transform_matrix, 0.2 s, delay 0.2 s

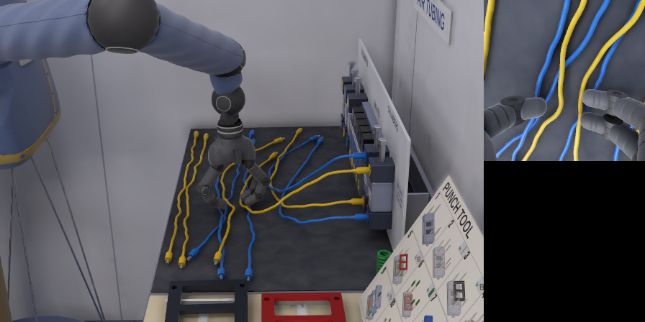R 668 -219 18, 2 -4 -100, 92 39 1, 41, tips 0 -33 159, 15 30 160, -15 31 160. Base. Camera 774 -1792 821, -5 91 -40, 100 4 -3
matrix: -0.385 0.923 0.023 0.668 0.922 0.385 -0.039 -0.219 -0.045 0.006 -0.999 0.018; gripper: 0.041; thumb: 0.000 -0.033 0.159; index: 0.015 0.030 0.160; middle: -0.015 0.031 0.160
base: 0.000 0.000 0.000

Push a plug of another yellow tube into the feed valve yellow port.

matrix: -0.385 0.923 0.023 0.669 0.922 0.385 -0.039 -0.219 -0.045 0.007 -0.999 0.023; gripper: 0.044; thumb: 0.000 -0.034 0.159; index: 0.015 0.032 0.160; middle: -0.015 0.033 0.160
